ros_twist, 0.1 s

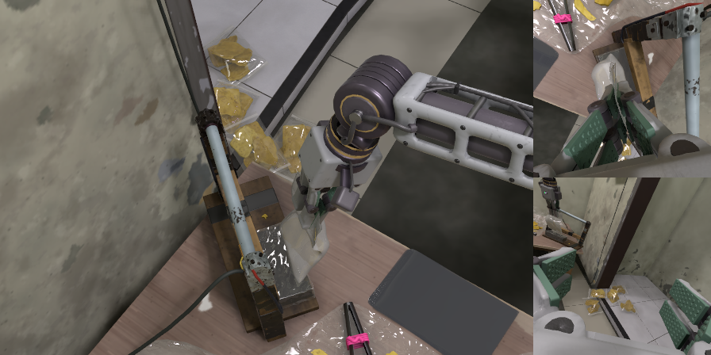R 433 -61 265, 55 83 -7, 83 -54 12, 112. L 414 707 184, 27 28 -92, 55 74 38, 2. Camera 65 1116 1091, 39 -38 -84, -80 -59 -11

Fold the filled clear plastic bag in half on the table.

right_twist: {linear: {x: 0.000, y: 0.000, z: 0.000}, angular: {x: 0.00, y: 0.00, z: 0.00}}
right_gripper: {position: 0.112}
left_twist: {linear: {x: 0.004, y: 0.003, z: -0.065}, angular: {x: 0.00, y: 0.00, z: 0.00}}
left_gripper: {position: 0.000}
